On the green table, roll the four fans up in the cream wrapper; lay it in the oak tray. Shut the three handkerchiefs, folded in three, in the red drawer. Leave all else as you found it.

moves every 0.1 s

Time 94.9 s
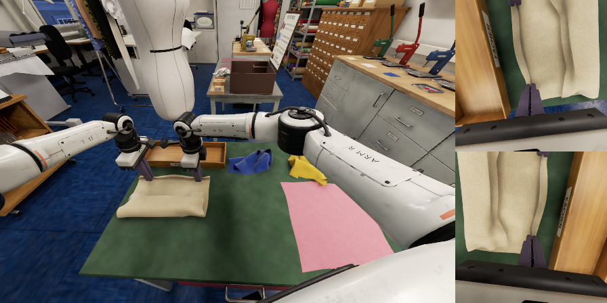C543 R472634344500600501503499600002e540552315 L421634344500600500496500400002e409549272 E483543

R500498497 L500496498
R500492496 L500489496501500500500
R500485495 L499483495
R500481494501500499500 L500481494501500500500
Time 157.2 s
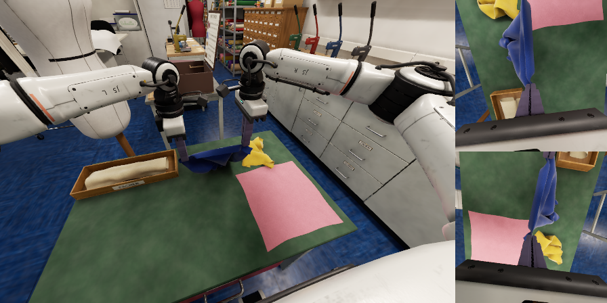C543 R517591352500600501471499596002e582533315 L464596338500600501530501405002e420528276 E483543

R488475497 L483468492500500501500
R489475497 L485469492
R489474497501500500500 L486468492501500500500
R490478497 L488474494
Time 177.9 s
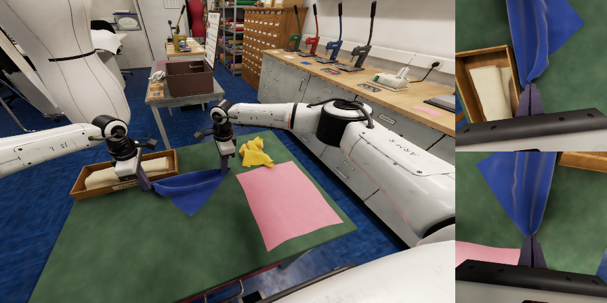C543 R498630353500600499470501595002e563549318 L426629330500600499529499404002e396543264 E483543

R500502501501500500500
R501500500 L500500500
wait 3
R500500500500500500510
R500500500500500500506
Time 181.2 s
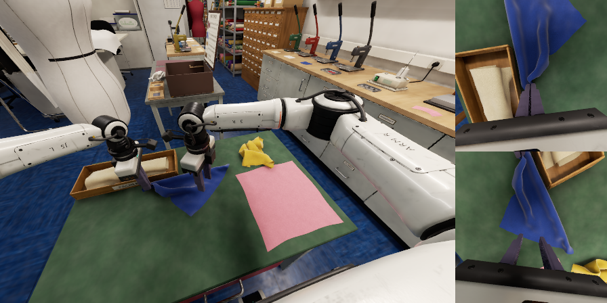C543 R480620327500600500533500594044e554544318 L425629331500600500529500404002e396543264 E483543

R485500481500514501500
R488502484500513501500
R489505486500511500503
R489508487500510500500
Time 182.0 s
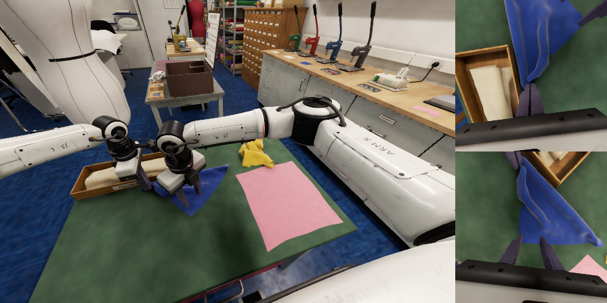C543 R471625316500600500561499579047e546547317 L425629331500600500529500404002e396543264 E483543

R500500500
hold
hold
R499505499
R498511498500498500500
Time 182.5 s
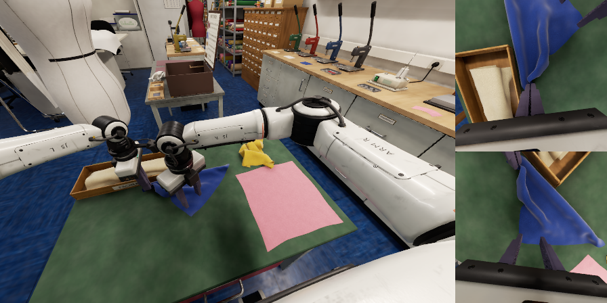C543 R471625316500600500561499579047e545547317 L425629331500600500529500404002e396543264 E483543

R498515498
R498516498500498500500
R498514498500497501500
R498511498
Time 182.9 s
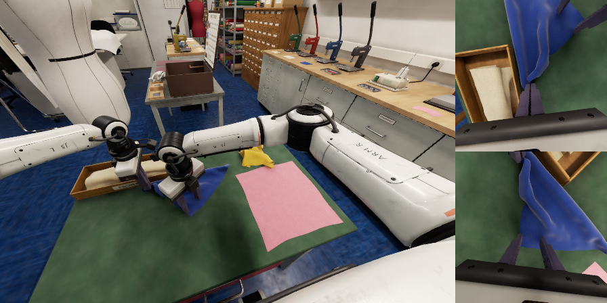C543 R470632315500600500558500582047e544551316 L425629331500600500529500404002e396543264 E483543

R499506499500499500500
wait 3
R500501500
hold
R500502500
hold
hold
R500502500500500500490
R500502500500500500490
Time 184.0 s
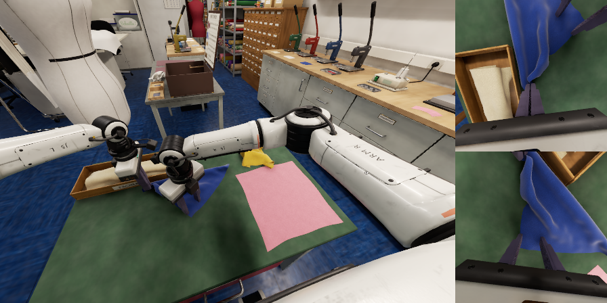C543 R470634315500600500557500582047e544552316 L425629331500600500529500404002e396543264 E483543

R500502500500500500490
hold
R500503500
R500503500500500500490
R500502500500500500490
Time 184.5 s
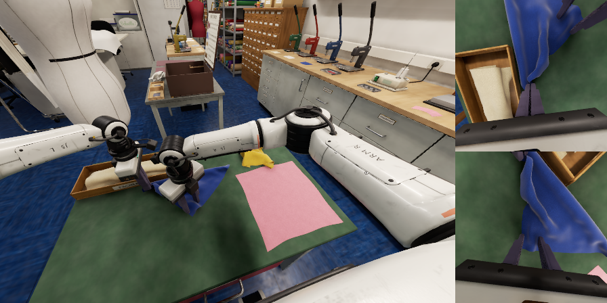C543 R470634315500600500557500582038e544552316 L425629331500600500529500404002e396543264 E483543

R500502500500500500490
hold
R501503500500500500492
hold
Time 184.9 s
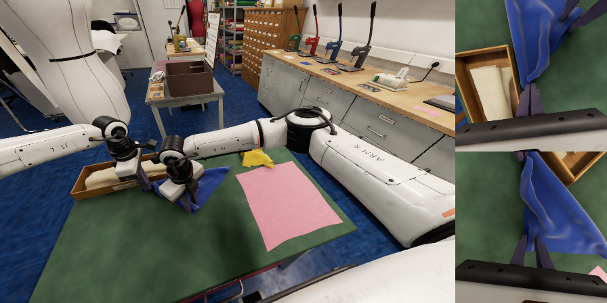C543 R470634314499600500557500582021e544552316 L425629331500600500529500404002e396543264 E483543

R501502500
R501502500500500499490
R501503500500500499490
R501503500500500500493
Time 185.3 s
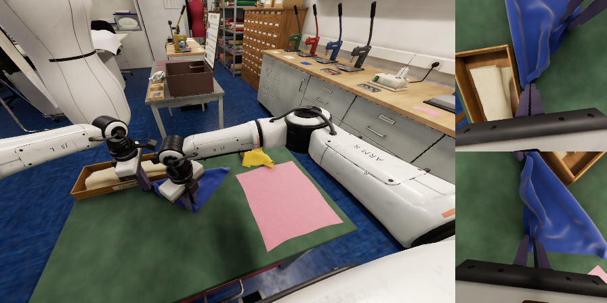C543 R470634314500600500557500582011e543552316 L425629331500600500529500404002e396543264 E483543

R501502500500500500493
R501502500500500500494
R501503500500500499494
R501503500500500499494
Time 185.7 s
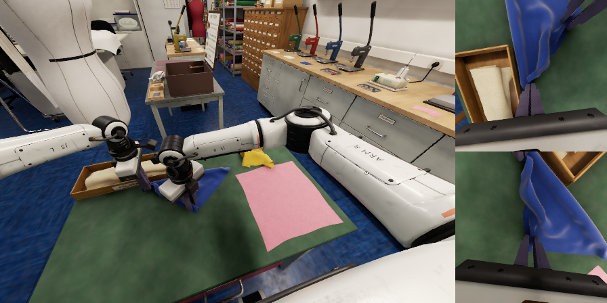C543 R470634314500600500557500582011e544552316 L425629331500600500529500404002e396543264 E483543

hold
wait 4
R502496501500499500500 L500497499500503500500
R503489501500497500500 L501494498500506500500
R502483501500495500500 L502490497500507500500
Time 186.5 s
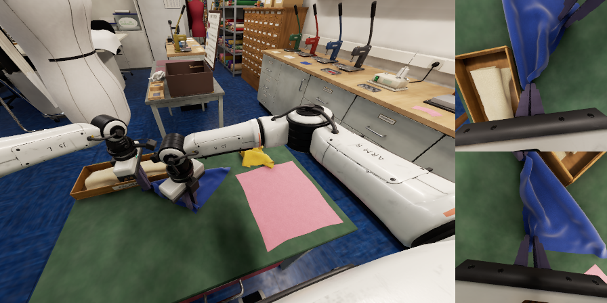C543 R470631315500600500555500583011e545550316 L426628330500600500525500403002e396542263 E483543

R503480502499494500500 L502489497500507500500
R504479502499494500500 L503488497500507500500
R505478503500493500500 L503487496500505500500
R506479504500491499500 L504486495
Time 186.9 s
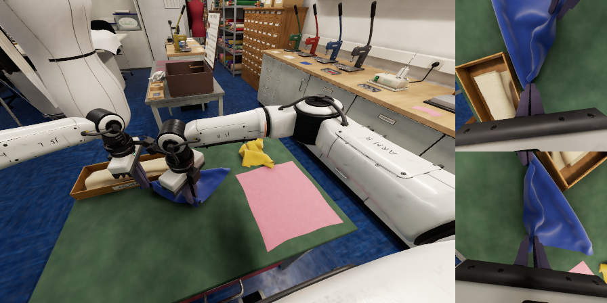C543 R472622316500600500547500588011e547546317 L427622329500600500516500401002e394539262 E483543

R508479506500490499500 L505484494
R512479508500488500500 L506482494
R515479511500485500500 L508480494
R516479512500484500500 L509478494499499500500
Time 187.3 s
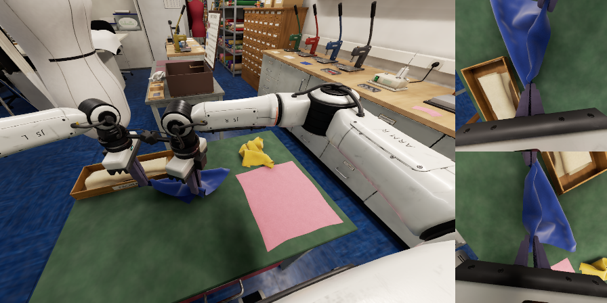C543 R477613319500600500529500596011e552541318 L430614326500600500516500401002e393535261 E483543

R517478514500483500500 L510477493499498500500
R517477514499483500500 L511476493500498500500
R518477514500485499500 L510475494500498500500
R517477513500486499500 L510474496e503484499
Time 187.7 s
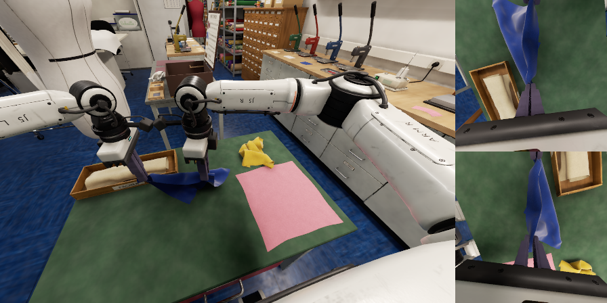C543 R485603325500600500504500600011e560536319 L434604323500600500519500402002e393530260 E483543

R515475512500488500500 L510474496499499500500
R515472512500490500500 L510472497499498500500
R514470511500491500500 L510469498500497500500
R514467510500492499500 L510466499500497500500
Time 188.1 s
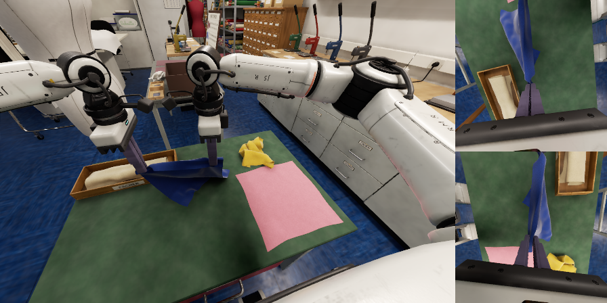C543 R491590331499600500487500599011e565531318 L438591322500600500522500402002e395523260 E483543

R514465511500493499500 L511464499500497500500
R514464511500494500500 L512463499500497500500
R513465510500494500500 L511462499500497500500
R512467509500494499500e502476494 L510465500500497500500
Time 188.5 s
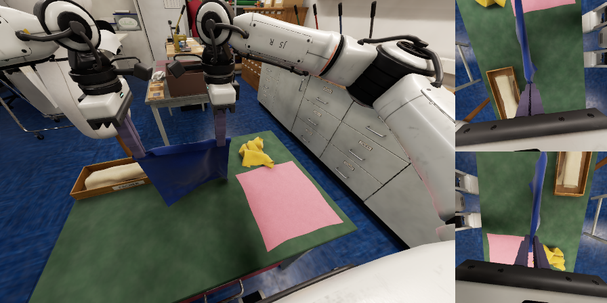C543 R496576335499600500478500598011e568524316 L443576322500600500526500403002e400516261 E483543

R511470509500495499500e503474492 L509469500500498500500
R509475507500496499500e502479493 L507475500499498500500
R507482505e501483494 L505481500
R504490503501499500500e502489496 L502490500500499501500
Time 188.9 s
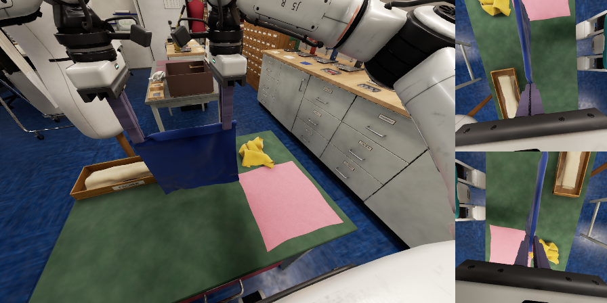C543 R501563338500600499471501596011e569515313 L447563322501600499529499404002e404510261 E483543

hold
hold
hold
L498501500
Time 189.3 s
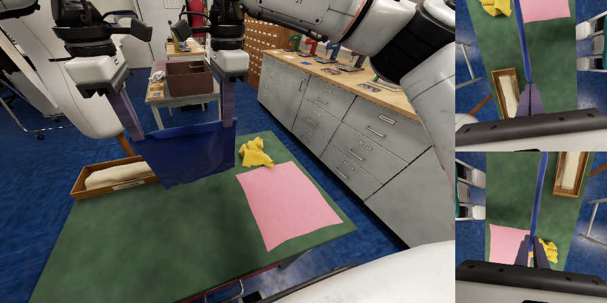C543 R501562338500600500471500596011e570514313 L448562322500600500529500404002e405510261 E483543

hold
hold
hold
hold
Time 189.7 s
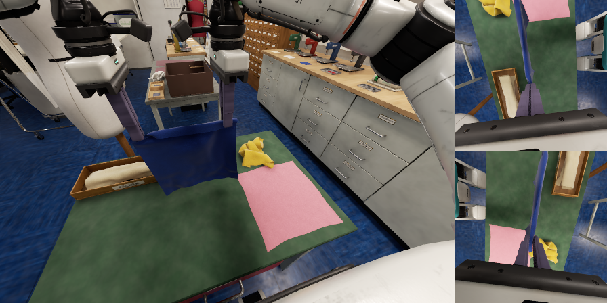C543 R501562338499600500471500596011e570514313 L448562322500600500529500404002e405510261 E483543

hold
hold
hold
hold
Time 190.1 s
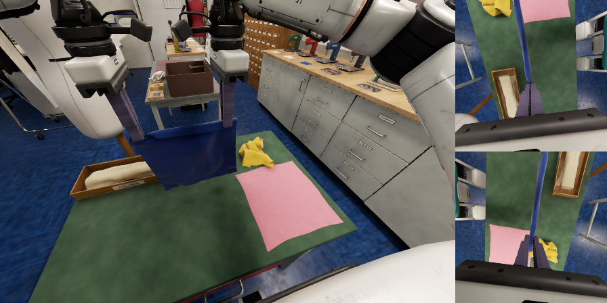C543 R501562338499600500471500596011e570514313 L448562322500600500529500404002e405510261 E483543

hold
hold
hold
hold
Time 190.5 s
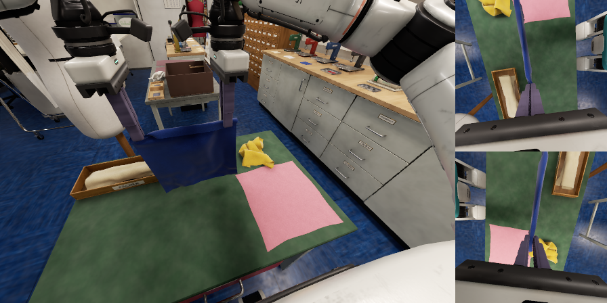C543 R501562338499600500471500596011e570514313 L448562322500600500529500404002e405510261 E483543

hold
hold
hold
hold
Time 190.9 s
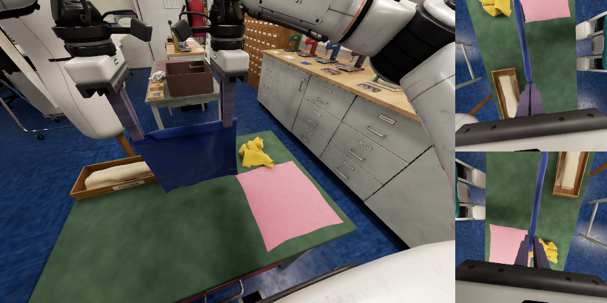C543 R501562338499600500471500596011e570514313 L448562322500600500529500404002e405510261 E483543

hold
hold
hold
hold
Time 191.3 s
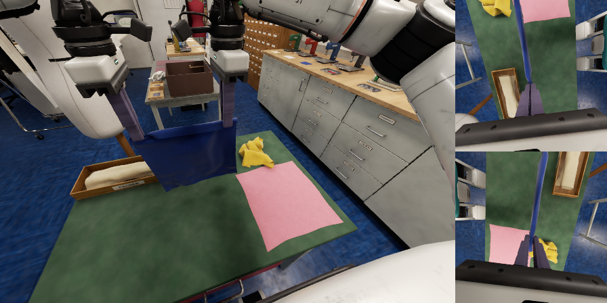C543 R501562338499600500471500596011e570514313 L448562322500600500529500404002e405510261 E483543

R500509500500500499500 L497508500
R498518500 L497515499
R497524499 L496520499
R497525498 L496521499
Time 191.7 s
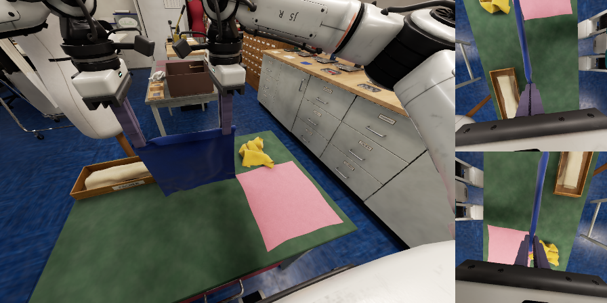C543 R500570338500600500470500595011e570516314 L447568321500600500529500404002e403512261 E483543

R499523497 L498521498
R500521496 L499519496
R503518491 L501516491
R505515485 L504514484
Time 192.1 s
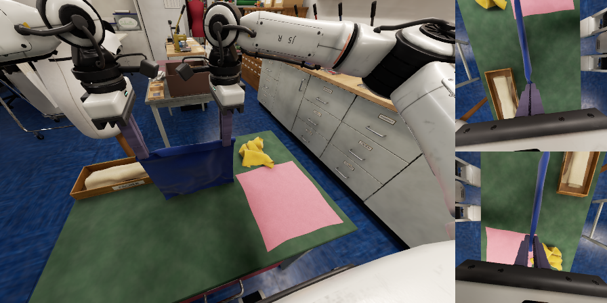C543 R501578335500600500470500596011e572520315 L447576318500600500529500404002e400515261 E483543

R507513480 L506513480
R507513478 L506513478
R507513478499500499500 L506513478
R507513478 L506513478499500499500
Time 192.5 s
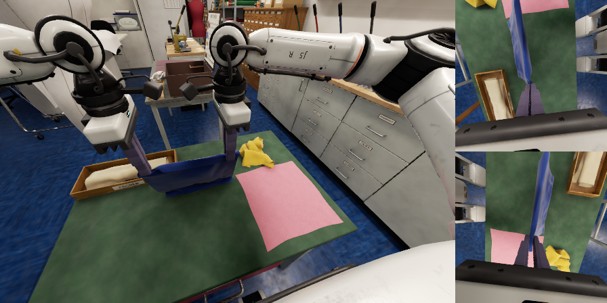C543 R503583326501600500470500595011e577522315 L450581309500600500529500404002e396517258 E483543

R507513477498500499500e510501498 L506512477498500499500
R507513477497500499500 L506512476497500499500
R508513477497500499500 L506513476497500500500
R508514476497500499500 L507513477497500500500e496501497
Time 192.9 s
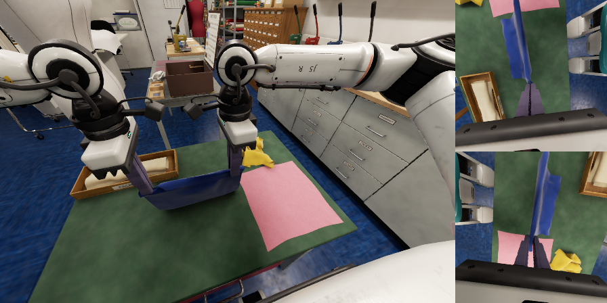C543 R507589316502600497470504595011e580523314 L453587299501600497529497404002e393519255 E483543

R508515476497500499500 L507514477497500499500e496500496
R507515477497501499500 L506515477497500499500e496504497
R507517477497501499500 L506517477497500499500
R507518477497500499500 L506518477497500500500
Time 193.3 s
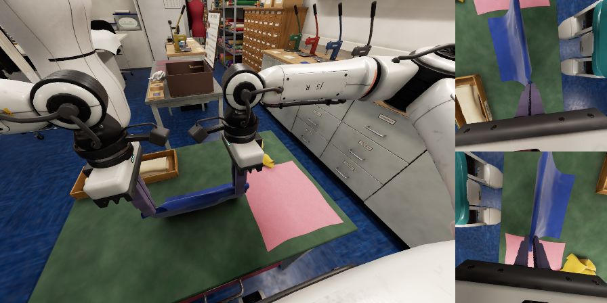C543 R510596306503600493471508595011e583526314 L456594289502600493529493405002e391520254 E483543

R507518478497500499500 L506518478497500500500
R507518478497500499500 L506517478497500499500e499501499
R507518479 L506517479497500499500e503488498
R506517480498500499500 L506517480497500499500e508477498
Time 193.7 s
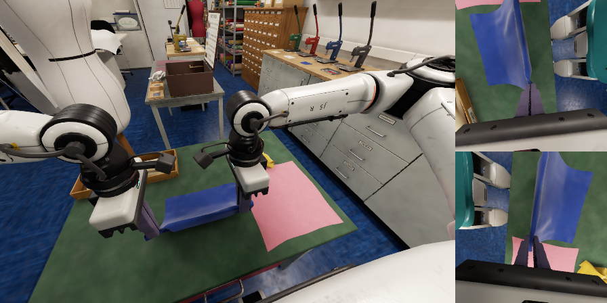C543 R513603297504599490471511595011e584530315 L459601280503599490529489405002e391519254 E483543

R506517481497500499500 L506517481497500499500e511474499
R506518481496500499500 L505517481497500499500e513476500
R506518482497500499500 L505517482497500499500e513481502
R506516483497500499500 L504516483497500499500e515486504
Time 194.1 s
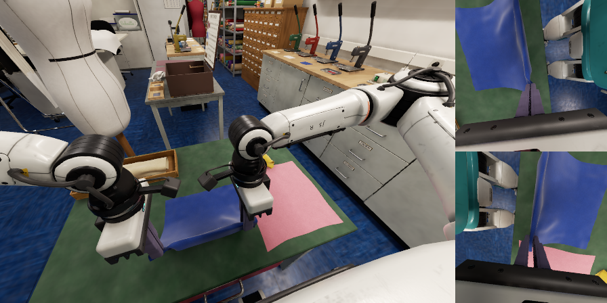C543 R515611289506599485471516594011e584534315 L462609272505599485529485406002e396510254 E483543

R504513486 L503513486497500499500e513488504
R503510489498500500500 L503510489e510491503
R502506494 L501506494499500500500e506496502
hold
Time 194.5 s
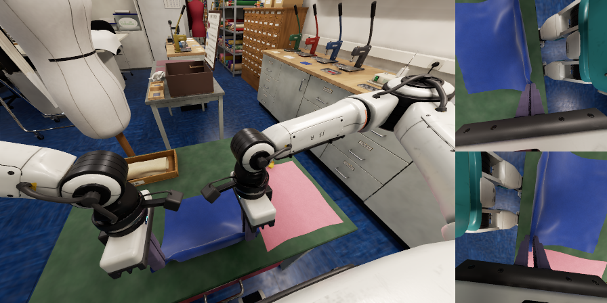C543 R516615285505598483471518594011e584537315 L463613269505598483529482406002e400506255 E483543

hold
hold
hold
R500504503 L499503502499500500500
R499508505500500499500 L499507504
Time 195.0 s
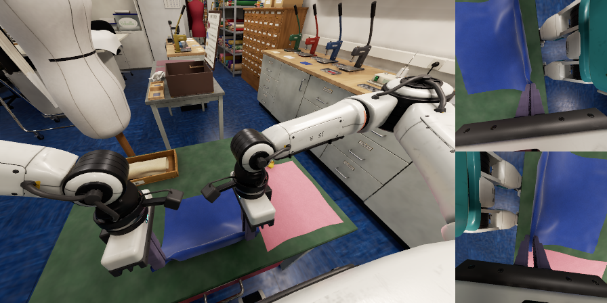C543 R516616286506598482471519594011e584537315 L462613269506598482529482406002e400506256 E483543

R498510507 L499509507499500500500
R498511508 L499510508499500500500
R498510508499500500500 L498509509498500500500
R498509509498500500500 L497508511498500500500
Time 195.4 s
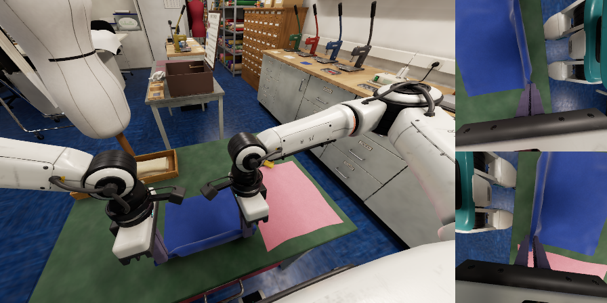C543 R515620289506598481471520594011e583540316 L462617273506598480529479407002e401510259 E483543

R497507511496500499500 L497507513497500499500
R497505512495500498500 L496507514495500498500
R497505512495500498500 L496507515495500498500
R497506511495500499500 L496508514495500499500
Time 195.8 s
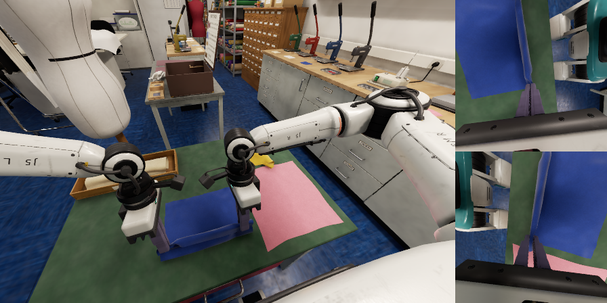C543 R514623294509596473472528592011e581542316 L460621279508596473528472408002e401516261 E483543

R498508510495500499500 L496511512495500499500
R498510510495500498500 L496513512495500498500
R498510509495500498500 L497515511494500498500
R498510509495500498500 L497516510494500499500
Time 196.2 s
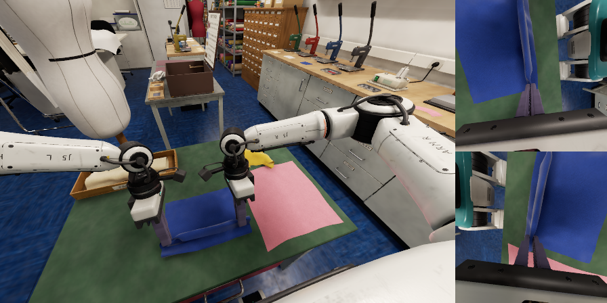C543 R513627298511593465473536589011e578546317 L459627284511593464527462412002e402524266 E483543

R499510507495500499500 L498515508496500499500
R499508505496500499500 L498511506497500499500
L498506504
R500501501
